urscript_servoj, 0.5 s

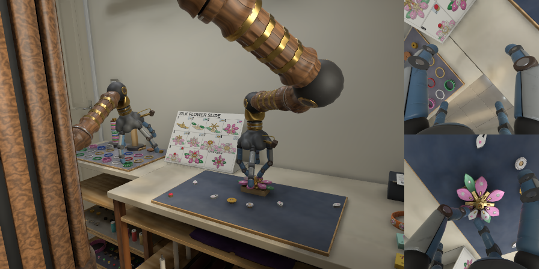R joints 43 57 -97 87 57 -82 -59, 679 -187 75, 0 0 -100, -30 95 0, 20, tips 0 -19 179, 131 0 168, 0 20 179, -131 0 169. L joints 6 0 10 120 5 -100 76, 582 354 144, 34 0 -94, 0 -100 0, 195, tips 0 110 179, 110 0 179, 0 -110 179, -110 0 179. Torso joints 491. Base. Camera -298 -603 470, 81 55 -21, 55 -83 -4
servoj([0.7536, 0.9923, -1.7016, 1.5143, 0.9921, -1.4304, -1.0343]) # right
rq_move(229) # right
set_thumb([0.000, -0.019, 0.179]) # right
set_index([0.131, 0.000, 0.168]) # right
set_middle([0.000, 0.020, 0.179]) # right
set_ring([-0.131, 0.000, 0.169]) # right
servoj([0.1069, -0.0059, 0.1667, 2.0987, 0.0950, -1.7522, 1.3295]) # left
rq_move(0) # left
set_thumb([0.000, 0.110, 0.179]) # left
set_index([0.110, 0.000, 0.179]) # left
set_middle([0.000, -0.110, 0.179]) # left
set_ring([-0.110, 0.000, 0.179]) # left
set_torso([0.491])
set_base([0.000, 0.000, 0.0000])

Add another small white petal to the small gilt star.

servoj([0.7710, 1.0059, -1.6929, 1.5542, 1.0017, -1.4588, -1.0243]) # right
rq_move(224) # right
set_thumb([0.000, -0.022, 0.179]) # right
set_index([0.145, 0.000, 0.159]) # right
set_middle([0.000, 0.021, 0.179]) # right
set_ring([-0.144, 0.000, 0.159]) # right
